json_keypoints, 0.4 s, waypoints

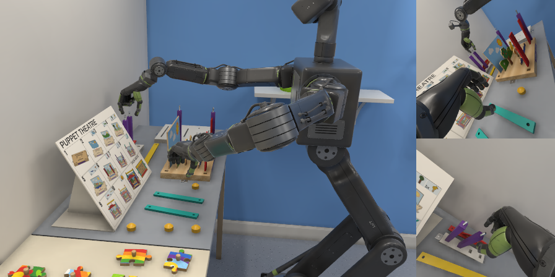R 735 -190 1009, 8 0 -100, 100 1 8, 26, tips 15 18 124, 15 75 125, 6 43 74, -10 40 66, -22 39 59. L 450 130 921, 25 -35 -90, -52 74 -43, 45, tips 15 -17 124, 21 -77 125, 4 -77 125, -12 -78 122, -27 -79 109. Base. Camera 260 1255 1413, 10 -94 -32, -99 -11 2
{"right": {"points": [726.0, -190.7, 1128.9, 712.3, -190.6, 1007.5, 758.6, -190.2, 1011.2], "thumb": [14.5, 17.9, 123.8], "index": [14.8, 75.1, 125.3], "middle": [6.5, 43.5, 73.8], "ring": [-9.7, 40.3, 66.2], "little": [-21.5, 38.8, 59.3]}, "left": {"points": [419.9, 171.0, 1029.9, 433.4, 153.6, 907.5, 467.1, 105.4, 935.4], "thumb": [15.3, -16.6, 124.2], "index": [21.0, -76.5, 125.2], "middle": [4.1, -76.8, 125.2], "ring": [-12.4, -77.7, 121.7], "little": [-27.3, -79.0, 109.1]}, "base": [0.0, 0.0, 0.000]}

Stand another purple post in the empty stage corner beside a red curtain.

{"right": {"points": [725.7, -192.5, 1095.5, 713.1, -192.3, 973.9, 759.1, -192.0, 977.9], "thumb": [14.4, 18.0, 123.9], "index": [14.7, 74.9, 125.3], "middle": [5.7, 43.6, 73.1], "ring": [-9.8, 40.3, 65.6], "little": [-20.7, 39.5, 59.3]}, "left": {"points": [419.4, 169.9, 1030.2, 432.8, 152.8, 907.8, 466.7, 104.3, 935.7], "thumb": [15.4, -16.3, 124.2], "index": [20.9, -76.3, 125.2], "middle": [4.1, -76.9, 125.2], "ring": [-12.5, -77.7, 121.7], "little": [-27.2, -79.2, 109.4]}, "base": [0.1, -0.1, 0.000]}
